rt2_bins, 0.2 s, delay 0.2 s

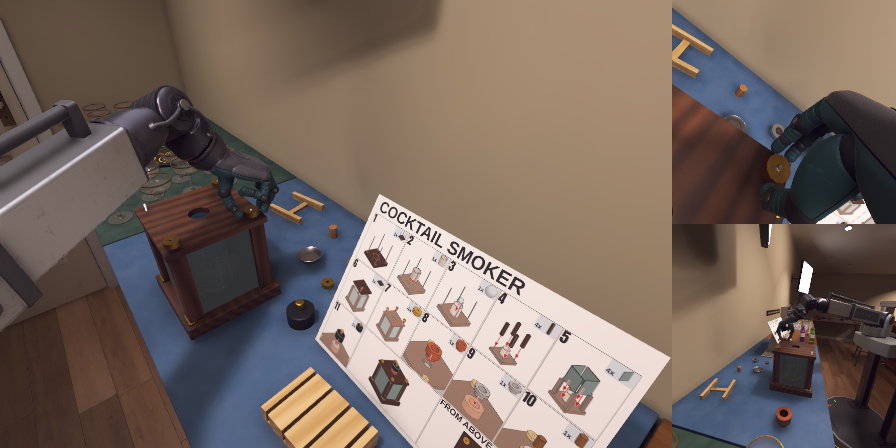R 749 214 1079, -1 0 -100, 95 -30 -1, 30, tips 15 24 122, 24 69 123, 6 69 122, -8 29 66, -17 31 58. Base. Camera 366 -294 1457, 65 52 -56, 61 -79 -2

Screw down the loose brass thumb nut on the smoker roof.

0 128 128 128 127 128 212 162 128 128 128 128 128 128 128 128 128 128 129 132 128 129 131 128 128 128
